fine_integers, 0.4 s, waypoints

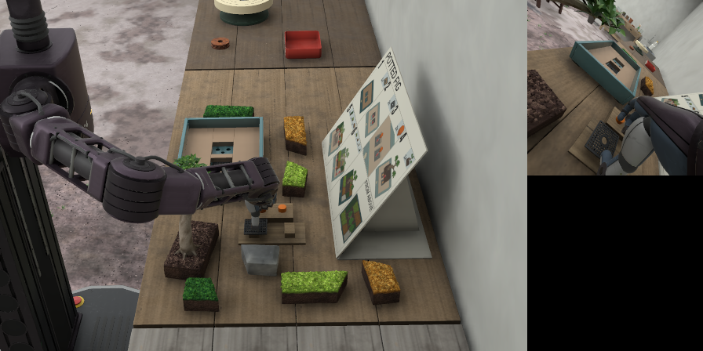R 469 -131 43, 0 1 -100, 2 100 0, 34, tips 13 7 93, 13 71 93, 5 36 62, -8 34 55, -18 32 50. Base. Camera 496 -1222 957, 0 80 -59, 100 -1 -2
46927,-13103,4258,-368,-31384,-79,3376,1300,738,9280,1299,7111,9333,500,3638,6204,-804,3385,5498,-1784,3249,4956,0,0,0

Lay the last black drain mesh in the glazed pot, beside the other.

46926,-13550,1823,-409,-31424,-26,3381,1293,736,9273,1296,7115,9328,501,3639,6214,-806,3379,5426,-1768,3250,4968,1,0,0
